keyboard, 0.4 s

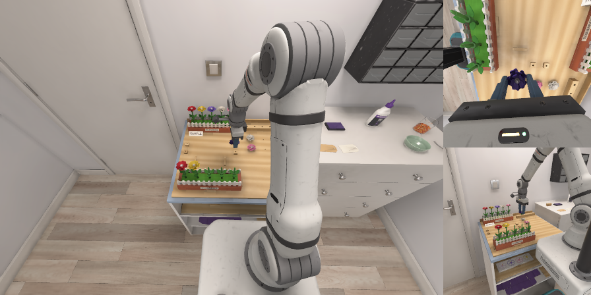R 63 595 519, 1 100 0, -11 0 99, 40. Base. Head 2 51. Camera 793, 0 78 63, 100 0 0

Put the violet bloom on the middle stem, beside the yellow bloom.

> a77 r8 s47 q6 x2
